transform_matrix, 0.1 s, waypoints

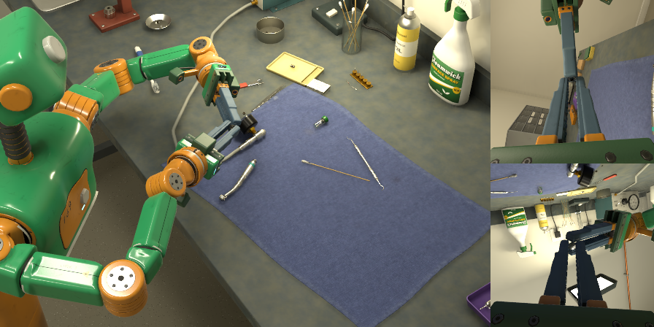R 363 234 154, 26 94 -22, -91 31 26, 10. L 366 257 150, 49 -87 -4, -31 -14 -94, 10. Camera 688 -887 1215, -18 69 -70, 97 22 -4
right matrix: -0.316 -0.913 0.258 0.363 -0.138 0.313 0.940 0.234 -0.939 0.262 -0.225 0.154; gripper: 0.010
left matrix: -0.812 -0.312 0.492 0.366 -0.474 -0.138 -0.870 0.257 0.340 -0.940 -0.035 0.150; gripper: 0.010

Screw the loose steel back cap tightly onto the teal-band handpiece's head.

right matrix: -0.313 -0.915 0.254 0.363 -0.138 0.309 0.941 0.234 -0.940 0.260 -0.223 0.154; gripper: 0.007
left matrix: -0.808 -0.310 0.501 0.366 -0.484 -0.135 -0.864 0.258 0.335 -0.941 -0.041 0.149; gripper: 0.008
